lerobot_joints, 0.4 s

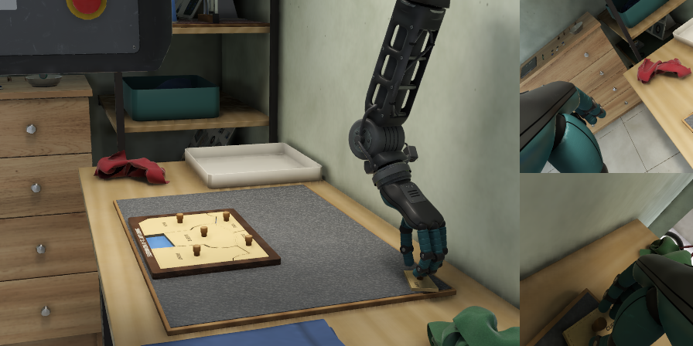R joints 33 107 -110 115 -115 53 7, -15 -583 44, 1 0 -100, -96 -27 -1, 30, tips 15 24 125, 21 69 125, 4 69 125, -13 70 122. L joints 26 -9 -37 119 -15 -115 29, 460 -4 332, 0 0 -100, -100 0 0, 96, tips 15 12 123, 21 -106 124, 4 -106 125, -13 -107 122. Torso joints 441. Base. Camera -971 -9 478, 93 -29 -25, -29 -96 1
{"right_j1.pos": 33.0, "right_j2.pos": 106.5, "right_j3.pos": -110.5, "right_j4.pos": 114.9, "right_j5.pos": -115.0, "right_j6.pos": 52.6, "right_j7.pos": 6.9, "right_grip.pos": 31, "right_thumb_x.pos": 15.4, "right_thumb_y.pos": 24.3, "right_thumb_z.pos": 124.9, "right_index_x.pos": 21.2, "right_index_y.pos": 68.8, "right_index_z.pos": 125.3, "right_middle_x.pos": 4.3, "right_middle_y.pos": 69.0, "right_middle_z.pos": 124.8, "right_ring_x.pos": -12.6, "right_ring_y.pos": 69.8, "right_ring_z.pos": 121.9, "left_j1.pos": 25.8, "left_j2.pos": -8.9, "left_j3.pos": -37.1, "left_j4.pos": 119.4, "left_j5.pos": -15.2, "left_j6.pos": -114.9, "left_j7.pos": 29.2, "left_grip.pos": 100, "left_thumb_x.pos": 15.0, "left_thumb_y.pos": 12.0, "left_thumb_z.pos": 123.1, "left_index_x.pos": 21.1, "left_index_y.pos": -105.7, "left_index_z.pos": 124.2, "left_middle_x.pos": 4.0, "left_middle_y.pos": -106.2, "left_middle_z.pos": 125.3, "left_ring_x.pos": -12.6, "left_ring_y.pos": -106.9, "left_ring_z.pos": 121.5, "t1.pos": 440.7, "forward.pos": 0.0, "left.pos": 0.0, "turn_left.pos": 0.0}

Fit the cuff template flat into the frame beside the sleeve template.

{"right_j1.pos": 32.7, "right_j2.pos": 104.6, "right_j3.pos": -111.0, "right_j4.pos": 113.2, "right_j5.pos": -115.1, "right_j6.pos": 51.8, "right_j7.pos": 7.7, "right_grip.pos": 31, "right_thumb_x.pos": 15.7, "right_thumb_y.pos": 23.7, "right_thumb_z.pos": 124.3, "right_index_x.pos": 20.5, "right_index_y.pos": 68.6, "right_index_z.pos": 125.1, "right_middle_x.pos": 4.3, "right_middle_y.pos": 69.1, "right_middle_z.pos": 124.8, "right_ring_x.pos": -12.7, "right_ring_y.pos": 69.8, "right_ring_z.pos": 121.9, "left_j1.pos": 25.8, "left_j2.pos": -8.9, "left_j3.pos": -37.1, "left_j4.pos": 119.4, "left_j5.pos": -15.2, "left_j6.pos": -114.9, "left_j7.pos": 29.2, "left_grip.pos": 100, "left_thumb_x.pos": 15.0, "left_thumb_y.pos": 12.0, "left_thumb_z.pos": 123.1, "left_index_x.pos": 21.1, "left_index_y.pos": -105.7, "left_index_z.pos": 124.2, "left_middle_x.pos": 4.0, "left_middle_y.pos": -106.2, "left_middle_z.pos": 125.3, "left_ring_x.pos": -12.6, "left_ring_y.pos": -106.9, "left_ring_z.pos": 121.5, "t1.pos": 440.8, "forward.pos": 0.0, "left.pos": 0.0, "turn_left.pos": 0.0}
